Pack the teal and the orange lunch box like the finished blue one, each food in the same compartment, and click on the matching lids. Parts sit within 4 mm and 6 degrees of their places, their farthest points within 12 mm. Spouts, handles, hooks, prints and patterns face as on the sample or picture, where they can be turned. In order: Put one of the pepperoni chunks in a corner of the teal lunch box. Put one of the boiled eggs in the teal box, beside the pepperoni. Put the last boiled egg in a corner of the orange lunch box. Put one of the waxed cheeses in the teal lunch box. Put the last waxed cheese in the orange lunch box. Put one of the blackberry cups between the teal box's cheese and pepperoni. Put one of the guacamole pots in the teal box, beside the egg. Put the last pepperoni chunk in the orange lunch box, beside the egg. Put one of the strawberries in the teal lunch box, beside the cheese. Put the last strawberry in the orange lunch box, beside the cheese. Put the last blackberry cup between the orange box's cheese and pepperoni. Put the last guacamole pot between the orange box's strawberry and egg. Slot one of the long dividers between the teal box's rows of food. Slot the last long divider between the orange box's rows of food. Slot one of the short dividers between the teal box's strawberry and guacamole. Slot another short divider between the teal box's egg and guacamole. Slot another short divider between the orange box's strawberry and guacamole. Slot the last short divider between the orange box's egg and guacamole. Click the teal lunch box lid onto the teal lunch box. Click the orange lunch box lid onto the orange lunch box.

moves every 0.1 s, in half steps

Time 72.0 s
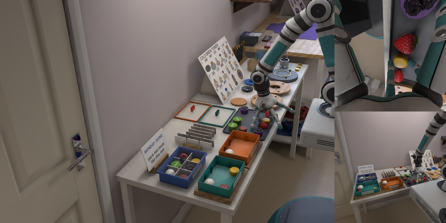C527 R619734661526596495481511598117t500381627i612464629m533545647r487521656l388464629e654591634

Rm494495500
hold
hold
R501482502m496499499
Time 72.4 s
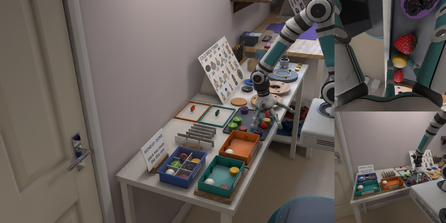C527 R619734661527596494481511598115t500381627i612464629m531543647r485520656l388464629e654591634

R500462500500498500500
R498436494501492502500
R493418481500484500500
R476438447500472500500
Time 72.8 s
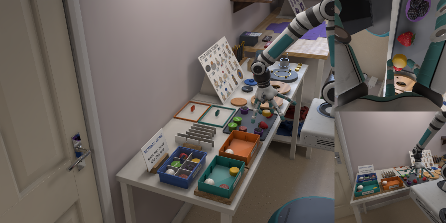C527 R617720658526596497472510595116t500381627i612464629m531544646r485520656l388464629e664588627

R459470413500462500500
R451492396500458500500
R447498394499454498500
R447500394499454498500
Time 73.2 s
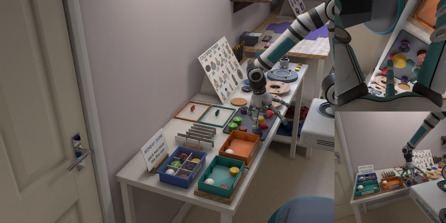C527 R606718636527596507442510581116t500381627i612463629m531544646r485520656l388464629e665588622

R447500394498456501500
R452502398498462501500
R456502409498470501500
R469506437498484501500
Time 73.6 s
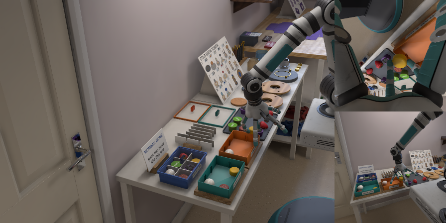C527 R596718615523596514423509563116t500381627i612463629m531544646r485520656l388464629e657589617

R483510466
R494508487
R500504496
R503502501498500501500
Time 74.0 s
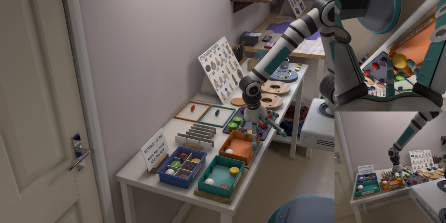C527 R594720611523596514423510563116t500381627i612464629m531544646r485520656l388464629e654590616

R501500502
hold
hold
hold
R501516502499498498500
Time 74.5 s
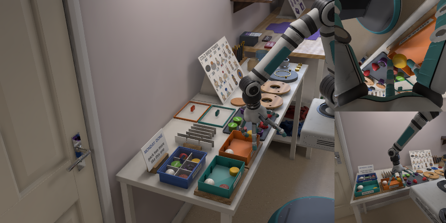C527 R594720612523596513423510563116t500381627i612464629m531544646r485520656l388464629e654590616

R499534503499496498500
R499546503
R503548501
R504538502
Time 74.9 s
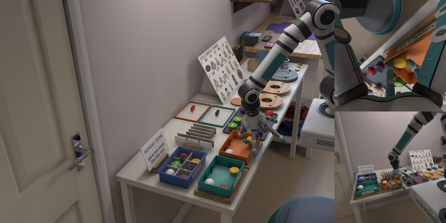C527 R594729612524596514422511561116t500381627i612464629m531544646r485520656l388464629e646593615

R505522504
R506508501
hold
hold
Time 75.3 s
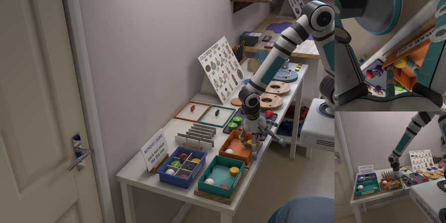C527 R594732612524596514422511561116t500381627i612463629m531544646r485520656l388464629e644594614

R501498502
Rm504506500
Rm508510500
Rm508511500
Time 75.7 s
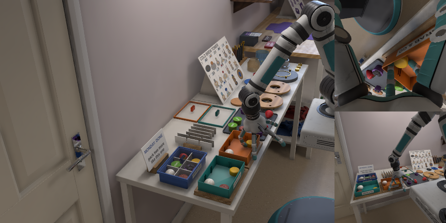C527 R594732612524596513422511561121t500381627i612464629m536551647r487522656l388464629e644594614

Rm504506500
Rm499499500
Rm497495500
Rm497495500
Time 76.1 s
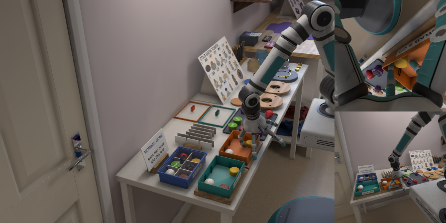C527 R594732612524596513422511561122t500381627i612464629m536551647r487522656l388464629e644594614

Rm498497500
hold
hold
R503490501
R504476502
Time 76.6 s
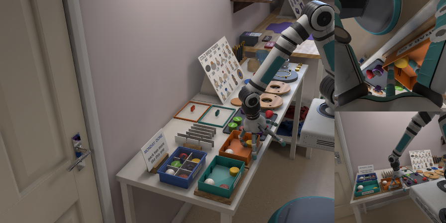C527 R594732612524596513422511561120t500381627i612464629m535550647r487522656l388464629e644593615

R504456502
R506440506498500501500
R519438530493500500500m501500500
R535448558487500501500
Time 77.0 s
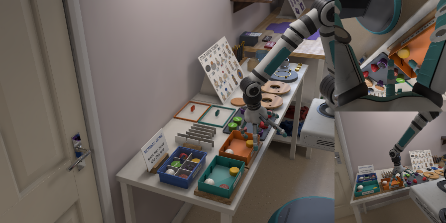C527 R596720615523597511422512561120t500381627i612463629m535549647r488522656l388464629e655590617

R546470580481500503500
R551490591478500502500
R549506588479500501500
R543514575482500502500
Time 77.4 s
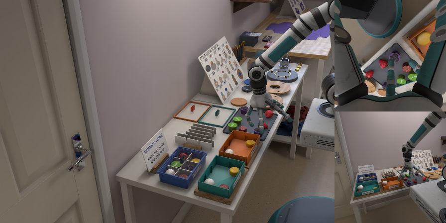C527 R606717633521598495421520558120t500381627i612463629m536549647r488522656l388464629e667587622

R528518548490500499500
R512518523497500499500
R504514507
R501506502
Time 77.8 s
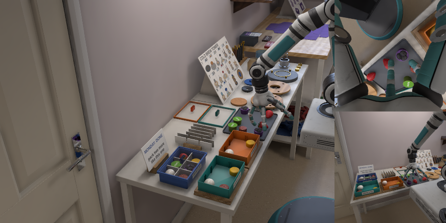C527 R610721639521597490421523557120t500381627i612464629m536549647r488522656l388464629e666588624

hold
R501500502
R503500501
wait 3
Rm505507500
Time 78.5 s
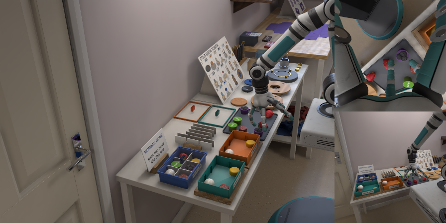C527 R610721639521597490421522557120t500381627i612464629m536549647r488522656l388464629e665588624

hold
hold
hold
hold
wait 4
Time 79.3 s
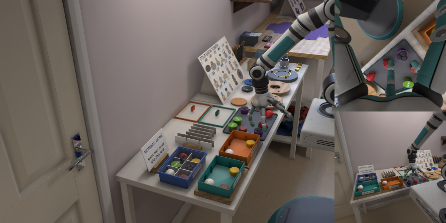C527 R610721639521597490421523558126t500381627i612464629m541556647r488522656l388464629e665588624

R503512501
R503526501
R503534501
R501536502
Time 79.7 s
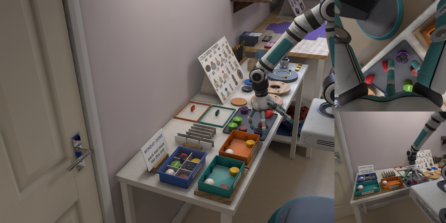C527 R610726639521597490421523558126t500381627i612464629m541556647r488522656l388464629e661589625

R501532502
R503522501
R503510501
hold
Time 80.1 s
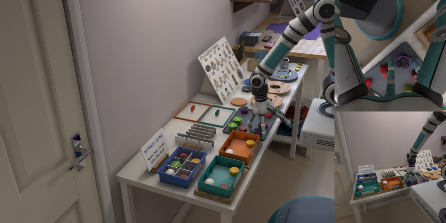C527 R610731639521597490421523558126t500381627i612464629m541556647r488522656l388464629e656590627

hold
Rm495494500
hold
hold
Rm498497500
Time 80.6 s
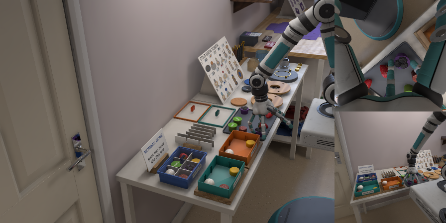C527 R610731639521597490421523558122t500381627i612464629m537551647r487522656l388464629e656590627

Rm497496500
Rm497494500
Rm496494500
Rm496495500
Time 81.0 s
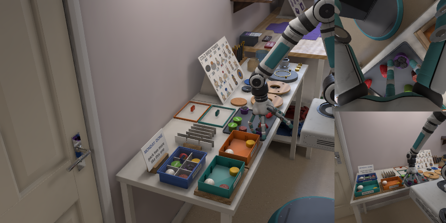C527 R610731639521597490421523558120t500381627i612464629m536548647r486521656l388464629e656590627

Rm496497500
Rm496500500
hold
hold
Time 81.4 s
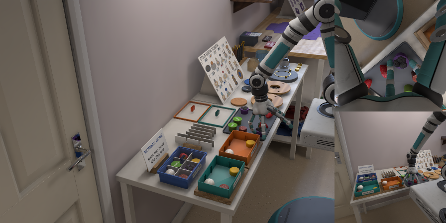C527 R610731639521597490421523558119t500381627i612464629m535548647r485521656l388464629e656590627

R501482502
R500460500
R496430490500498500500
R488414474499496498500
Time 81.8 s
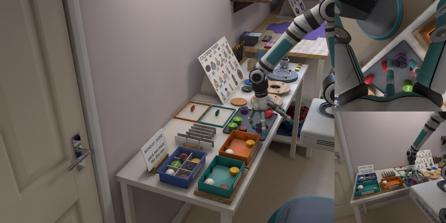C527 R609723638521597491421522557120t500381627i612464629m535549647r485521656l388464629e664588624

R469438439499494498500
R450474406500492500500
R440496391500492500500
R441500388497492499500
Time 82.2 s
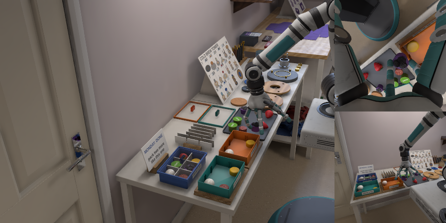C527 R599715620522597492418522553120t500381627i612464629m535549647r485521656l388464629e664588621

R441500388497492499500
R441500388498492501500
R441500388497492502500
R441500388497492502500
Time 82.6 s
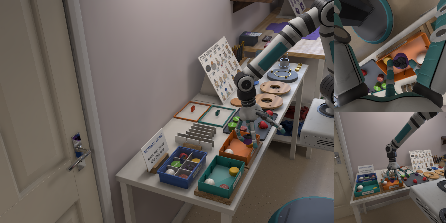C527 R586714596522597493415523547120t500381627i612464629m535549647r485521656l388464629e651591615

R441500388498492501500
R441502388498492501500
R441502388498492501500
R442500390498492501500
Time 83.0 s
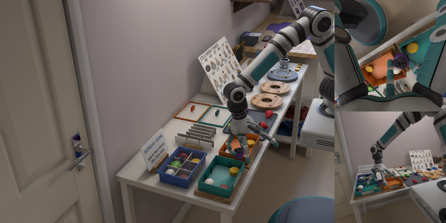C527 R572715571523597495412523542120t500381627i612464629m535549647r485521656l388464629e638598605

R446506397498492501500
R452516410498494501500
R472524444
R491528482
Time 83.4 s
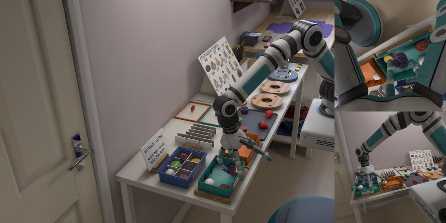C527 R562718552523597496410523538120t500381627i612464629m535549647r485521656l388464629e628607595

R502520499
R503510501
hold
hold
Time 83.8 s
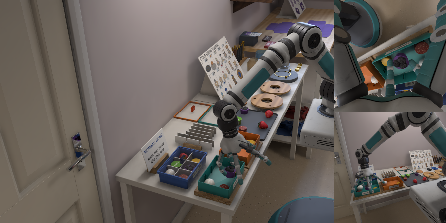C527 R562721552523597495410523538120t500381627i612464629m535549647r485521656l388464629e626608594

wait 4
R504498502
hold
hold
hold
